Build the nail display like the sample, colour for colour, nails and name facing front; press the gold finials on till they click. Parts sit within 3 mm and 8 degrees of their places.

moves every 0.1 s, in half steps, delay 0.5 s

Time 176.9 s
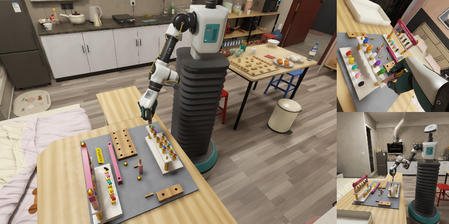C538 R485655436500600500445500416012t514532624i525558626m506559625r490542556l478542551e491644527

R502506503492500496500
R502506503489500496500
R502506503
R501508502494500499500
R503508500
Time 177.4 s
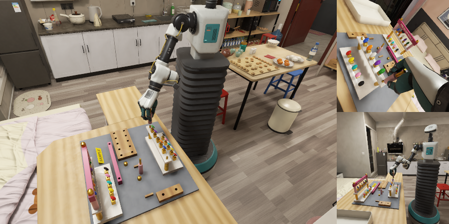C538 R486655436500600500445500416012t514532624i525558626m506559625r490542556l478542551e491644528

R501510502
R503508500t503513497i497490497r500501499
R501508502
R501508502
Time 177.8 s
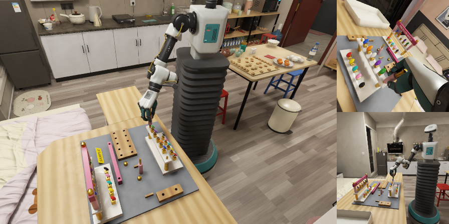C538 R486657436502600494445496416012t514532624i525558626m506559625r490542556l478542551e488645532

R501508502
R503508500
R503508500
R501506502
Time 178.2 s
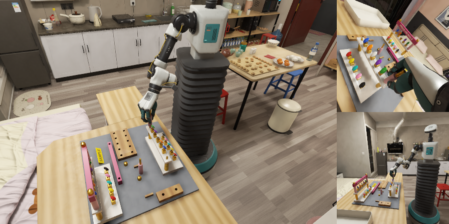C538 R485660436502600493445495416012t514532625i525558626m506559625r490542556l478542551e489645533

R501502502
hold
hold
Rt502508498i499495498m500498499
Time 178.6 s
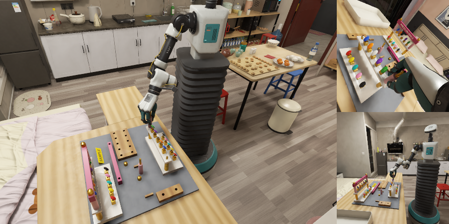C538 R485662436502600493445495416012t515531625i524558627m506559625r490543556l478542550e489646534

Rt500501500i500499500m500499500
Rt500498500i500502500m500502500
Rt500496500i499504500m500504500
Rt500492499i499512499m500509499r500499502l500499501
Rt500490499i499516498m500512500r500499504l500499503
